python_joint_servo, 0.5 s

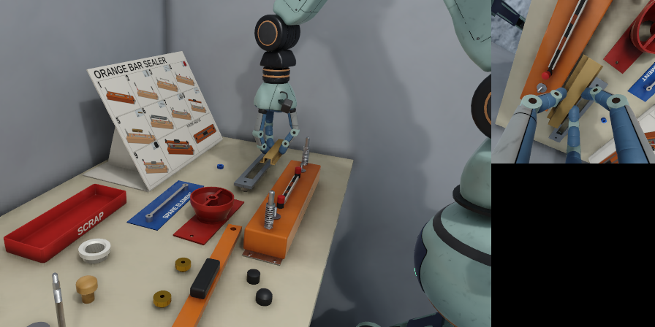R joints 9 19 114 1 40 -19, 395 -67 118, -7 0 -100, 98 17 -6, 26, tips 0 -20 149, 19 12 147, -18 12 147. Torso joints 212. Base. Camera 51 748 437, 42 -82 -38, -88 -48 7
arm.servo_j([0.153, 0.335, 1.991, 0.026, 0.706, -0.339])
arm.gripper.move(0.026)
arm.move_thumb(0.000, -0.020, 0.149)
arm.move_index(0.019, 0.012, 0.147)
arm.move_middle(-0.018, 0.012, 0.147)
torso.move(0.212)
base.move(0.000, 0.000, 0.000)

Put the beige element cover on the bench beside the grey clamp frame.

arm.servo_j([0.278, 0.602, 1.589, 0.036, 0.836, -0.467])
arm.gripper.move(0.011)
arm.move_thumb(0.000, -0.011, 0.146)
arm.move_index(0.015, 0.005, 0.145)
arm.move_middle(-0.014, 0.006, 0.145)
